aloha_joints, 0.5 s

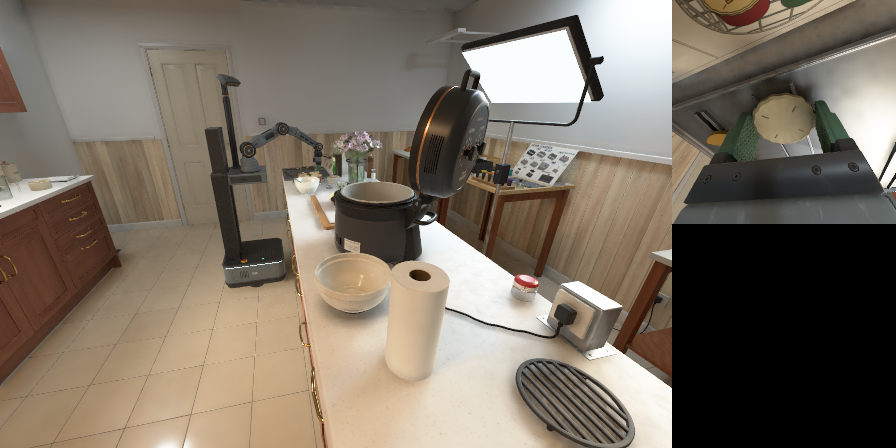R joints -11 57 67 0 56 20, 630 107 20, 0 0 -100, -16 -99 0, 70. Torso joints 568. Base. Camera 204 -2320 545, 21 89 -40, 97 -24 -1
[-0.187, 0.987, 1.173, -0.003, 0.984, 0.351, 0.74, 0.568, 0.000, 0.000, 0.000]

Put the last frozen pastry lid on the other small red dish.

[-0.169, 0.918, 1.219, 0.006, 1.003, 0.345, 0.62, 0.568, 0.000, 0.000, 0.000]
